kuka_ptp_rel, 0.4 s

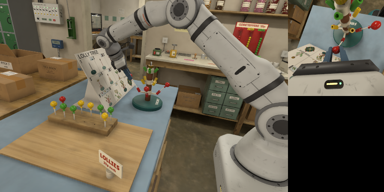R joints 19 48 67 -31 81 -34, 613 -311 151, -38 -42 -83, -45 86 -23, 23. Torso joints 527. Base. Camera 322 466 421, 23 -88 -42, -95 -29 8

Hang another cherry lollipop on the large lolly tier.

PTP_REL {A1 0.41, A2 -0.49, A3 3.52, A4 -0.42, A5 -2.77, A6 1.30}
GRIP(0.0)
